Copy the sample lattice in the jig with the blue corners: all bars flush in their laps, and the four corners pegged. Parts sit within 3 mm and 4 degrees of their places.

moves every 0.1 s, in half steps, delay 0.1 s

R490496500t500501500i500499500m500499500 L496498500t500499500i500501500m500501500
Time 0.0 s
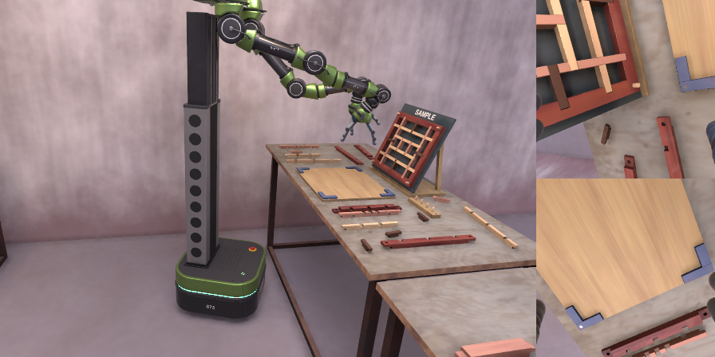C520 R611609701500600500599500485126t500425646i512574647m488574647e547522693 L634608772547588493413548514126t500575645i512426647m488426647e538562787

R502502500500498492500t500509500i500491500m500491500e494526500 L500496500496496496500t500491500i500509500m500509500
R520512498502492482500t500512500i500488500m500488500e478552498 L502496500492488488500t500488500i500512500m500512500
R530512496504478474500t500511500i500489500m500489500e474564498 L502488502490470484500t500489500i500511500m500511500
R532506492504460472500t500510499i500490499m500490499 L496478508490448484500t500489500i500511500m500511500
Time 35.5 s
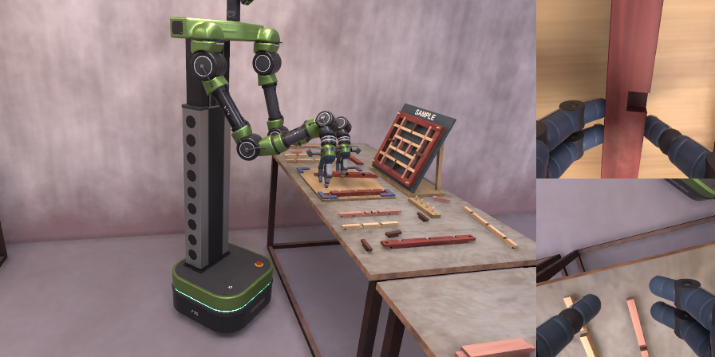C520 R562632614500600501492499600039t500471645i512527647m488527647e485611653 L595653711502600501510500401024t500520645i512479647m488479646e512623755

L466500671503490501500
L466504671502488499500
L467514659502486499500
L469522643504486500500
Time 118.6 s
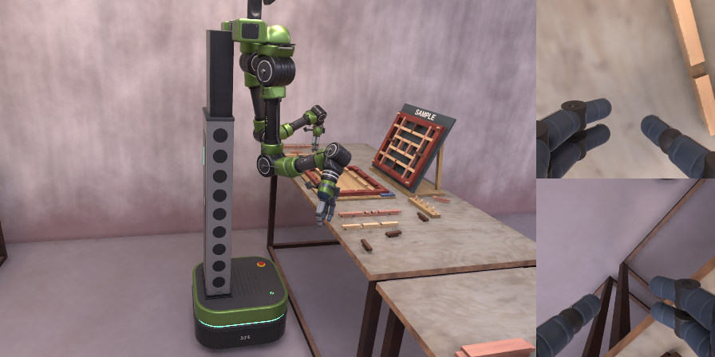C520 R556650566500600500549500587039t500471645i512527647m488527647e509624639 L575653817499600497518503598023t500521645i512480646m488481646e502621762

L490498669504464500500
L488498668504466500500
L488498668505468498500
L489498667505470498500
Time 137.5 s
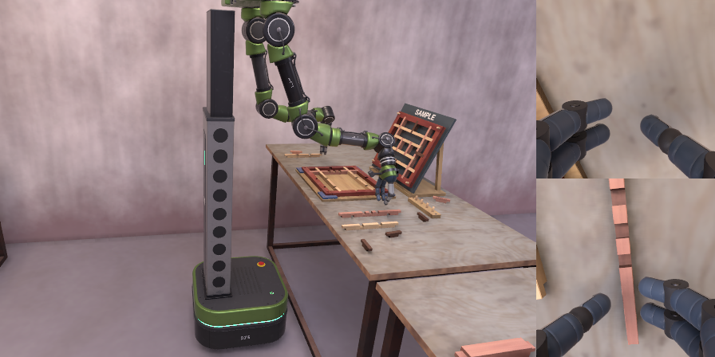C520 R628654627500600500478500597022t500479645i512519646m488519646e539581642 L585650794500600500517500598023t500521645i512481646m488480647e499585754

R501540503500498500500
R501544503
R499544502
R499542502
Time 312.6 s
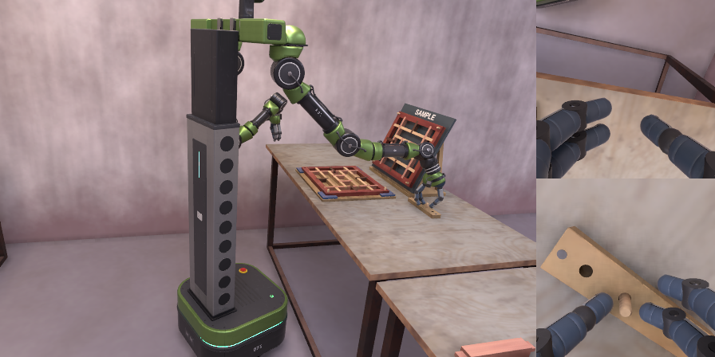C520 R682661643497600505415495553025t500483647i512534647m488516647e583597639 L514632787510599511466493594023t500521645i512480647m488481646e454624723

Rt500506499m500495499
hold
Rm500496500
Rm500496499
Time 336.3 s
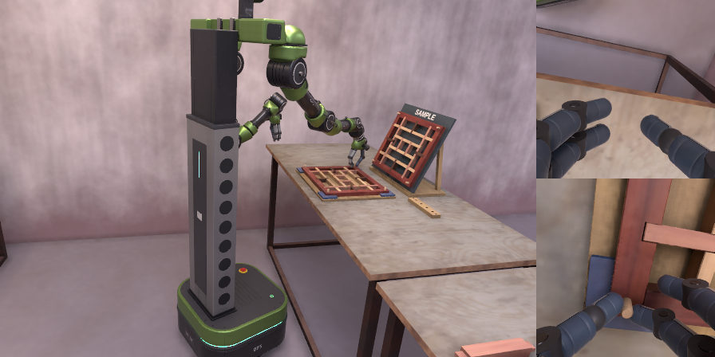C520 R628659767495600499412495453015t500490645i512534647m488510646e563586692 L514632787510599511466493594023t500521645i512480647m488481646e454624723

Rt500499501
Rm500495498
R497504497t500498500m500493497
Rt500497499m500503500
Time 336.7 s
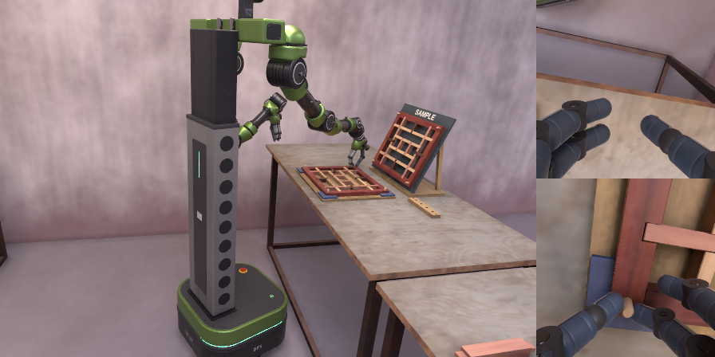C520 R628659767495600499412495453015t500490646i512534647m488510646e563586692 L514633787510599511466493594023t500521645i512480647m488481646e454624723

Rm500503500
Rt500497499
Rt500497499m500503499
Rt500496500
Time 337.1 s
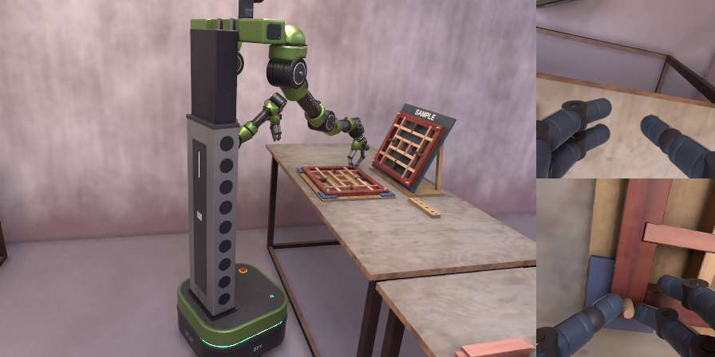C520 R628660767495600498412495453017t500489644i512534647m488513646e563586692 L514633787510599511466493594023t500521645i512480647m488481646e454624723

Rt500494501m500504500
Rt500491503m500505501
Rt500491503
Rt500491503
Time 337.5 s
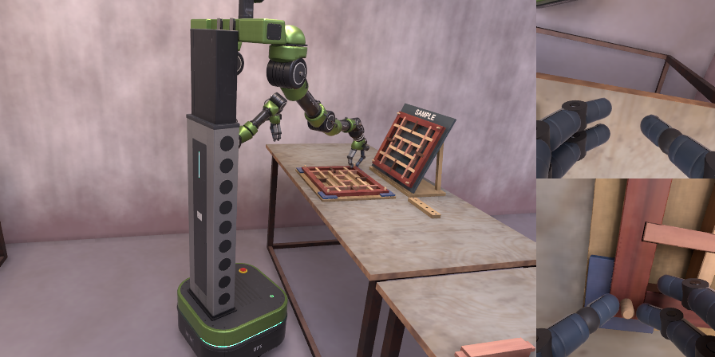C520 R628660767495600498412495453025t500483645i512534647m488517646e563586692 L514632787510599511466493594023t500521645i512480647m488481646e454624723

Rt500495501m500503501
Rt500499500m500503501
Rm500504501
Rt500502499
hold
R499498496t500501500
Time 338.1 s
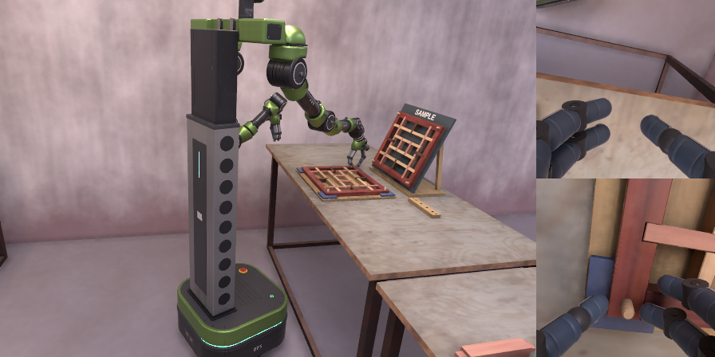C520 R628660767495600498412495453031t500478645i512534647m488519646e563586692 L514633787510599511466493594023t500521645i512480647m488481646e454624723

R499490496m500502501
R497480497m500501501
R499472499m500499501
R500470500m500499500
R508478500t500501500
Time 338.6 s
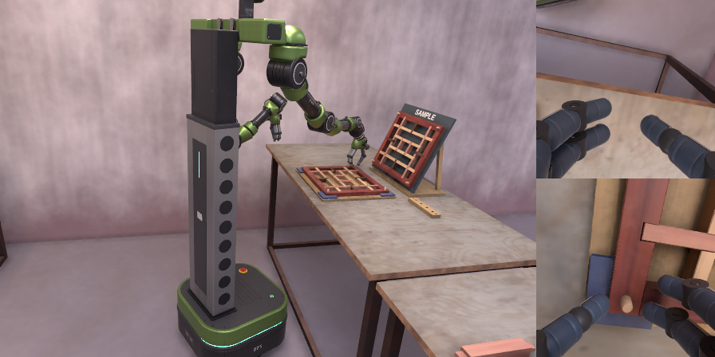C520 R628657767495600498412495453031t500478646i512534647m488520647e562587691 L514633787510599511466493594023t500521645i512480647m488481646e454624723

R518486502
R525494503
R523498503
R514502500
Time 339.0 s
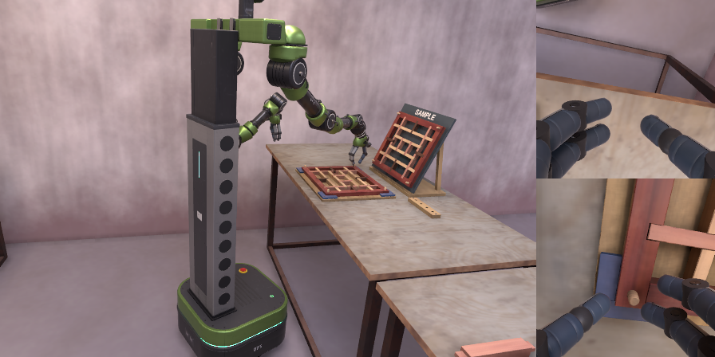C520 R631655768495600498412495453030t500479646i512534647m488519647e566582694 L514633787510599511466493594023t500521645i512480647m488481646e454624723

R507504499
R500506497
R499506499
R497506497
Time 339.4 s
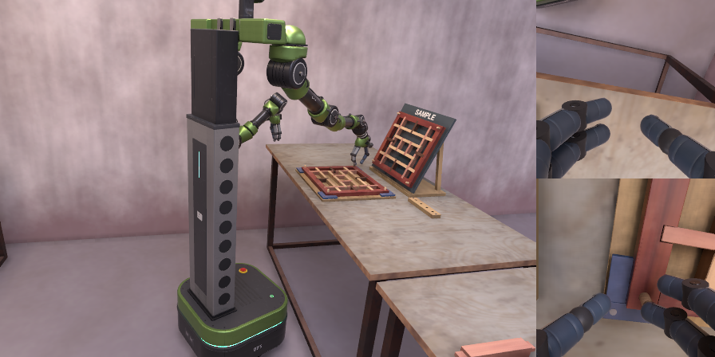C520 R632656768495600498412495453030t500479646i512534647m488519647e567579695 L514632787510599511466493594023t500521645i512480647m488481646e454624723

Rm500501500
hold
Rm500502500
R499496496
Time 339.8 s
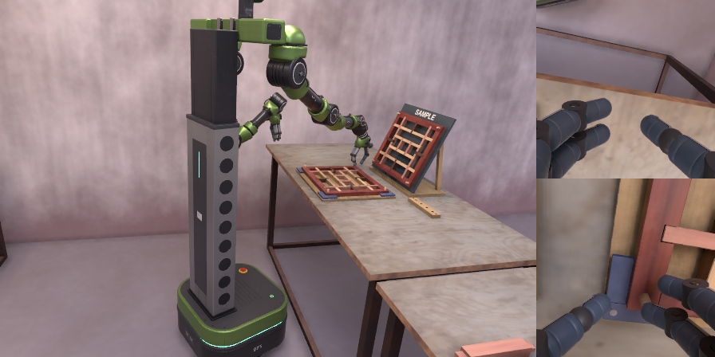C520 R632656768495600498412495453030t500479646i512534647m488519646e567579695 L514632787510599511466493594023t500521645i512480647m488481646e454624723

R496488496
R487488493m500502501
R477490491m500500501
R472494491m500499500
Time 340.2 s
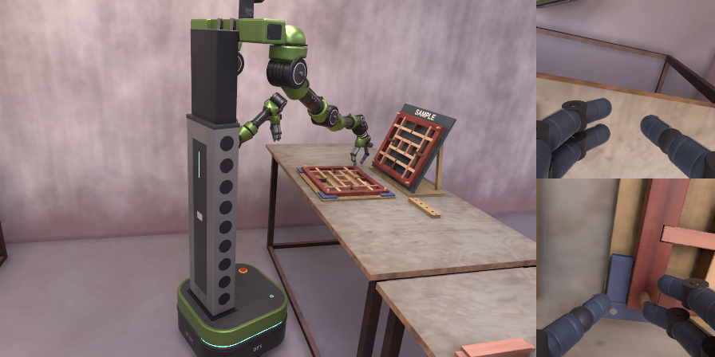C520 R631655768495600498412495453031t500479646i512534647m488521647e565583693 L514633787510599511466493594023t500521645i512480647m488481646e454624723

R475496491
R482498493
R490498496
hold
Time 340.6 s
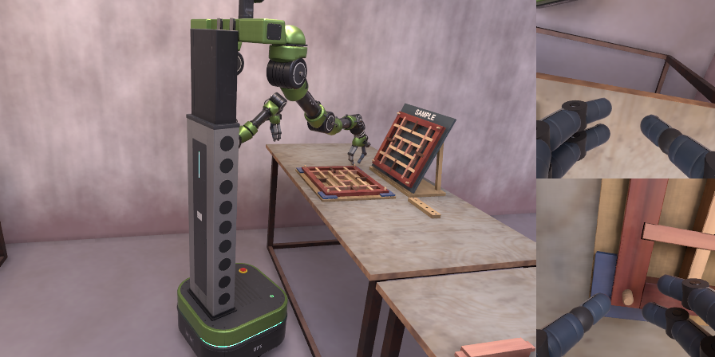C520 R628655767495600499412495453030t500479646i512534647m488520647e562587691 L514632787510599511466493594023t500521645i512480647m488481646e454624723

hold
hold
R499488499t500489500i500497499m500511500
R499476499t500484500i500502499m500515500
R496456499
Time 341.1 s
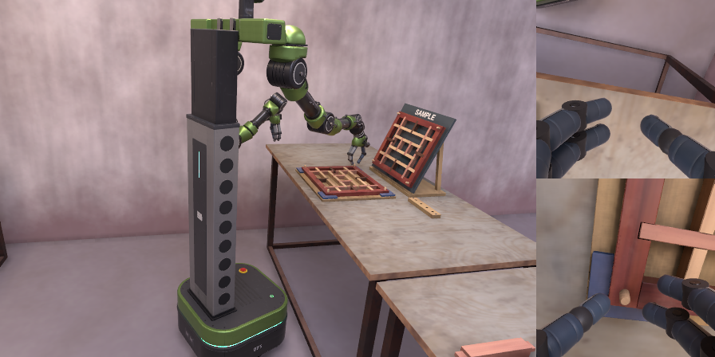C520 R628654767495600498412495453037t500474646i512532647m488525647e562588691 L514633787510599511466493594023t500521645i512480647m488481646e454624723

R489440500
R465428507500496500500m500503500
R435422516501494499500
R395428527500490497500
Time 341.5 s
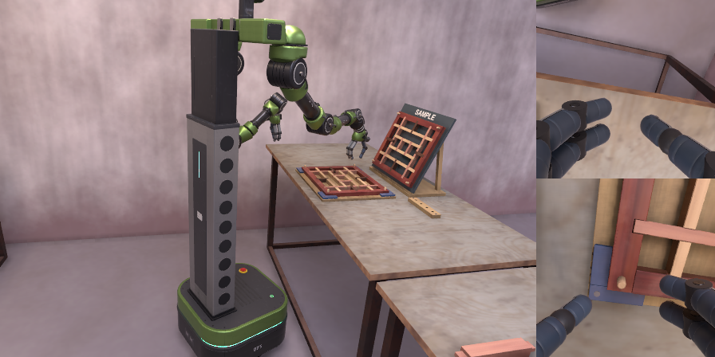C520 R625645768495600499412495452054t500464646i512535646m488535647e559591690 L514633787510599511466493594023t500521645i512480647m488481646e454624723

R365436533501486496500
R342454539501484496500
R338472540501482496500
R352486537500484497500
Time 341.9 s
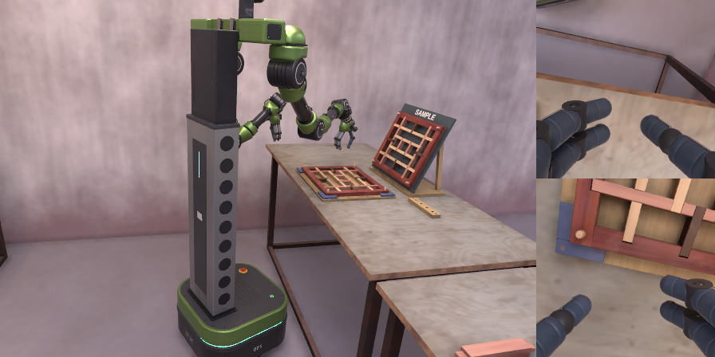C520 R602635774498600500416498445055t500464646i512536646m488535647e547598690 L514633787510599511466493594023t500521645i512480647m488481646e454624723

R375494532500486497500
R415498521
R447500512500494500500
hold
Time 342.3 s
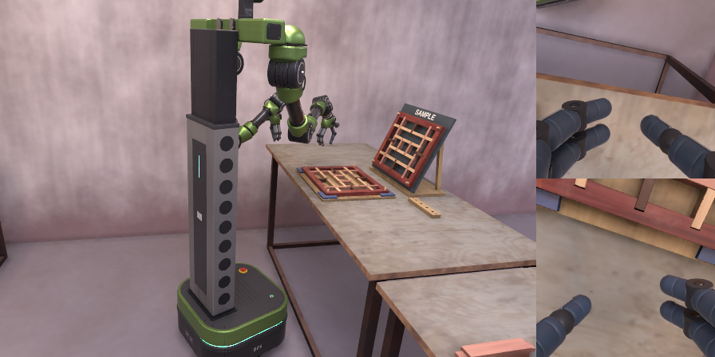C520 R583634779500600500421500439055t500464646i512535646m488535647e539600690 L514633787510599510466494594023t500521645i512480647m488481646e454624723

hold
hold
hold
hold
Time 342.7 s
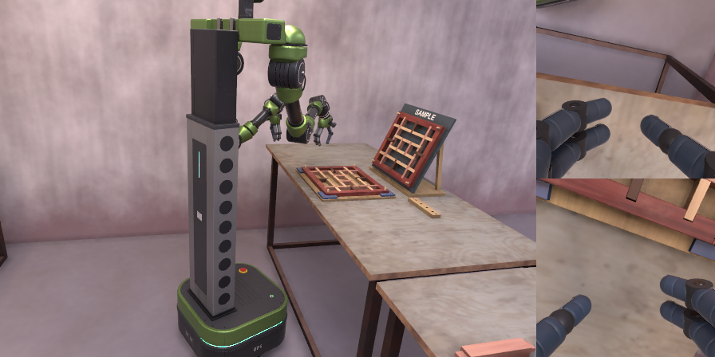C520 R581634779500600500421500438055t500464646i512535646m488535647e538600690 L514633787510599511466494594023t500521645i512480647m488481646e454624723

hold
hold
hold
hold
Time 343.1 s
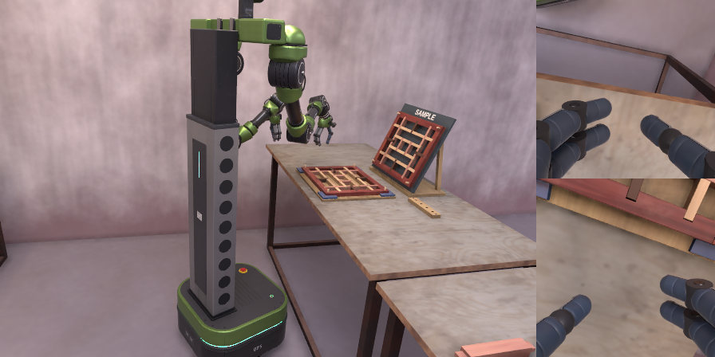C520 R581634779500600500421500438055t500464646i512535646m488535647e538600690 L514633787510599511466494594023t500521645i512480647m488481646e454624723

hold
hold
hold
hold
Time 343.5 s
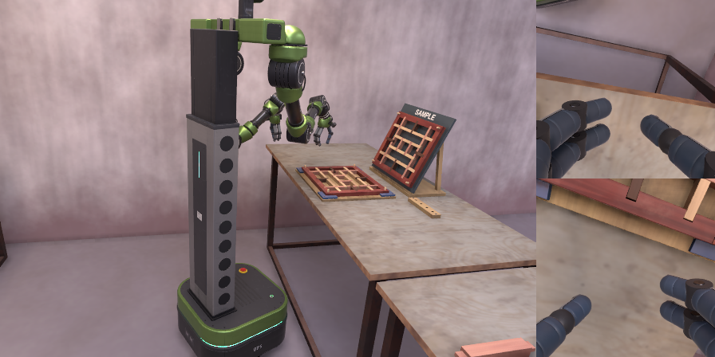C520 R581634779500600500421500438055t500464646i512535646m488535647e538600690 L514633787510599511466494594023t500521645i512480647m488481646e454624723

done
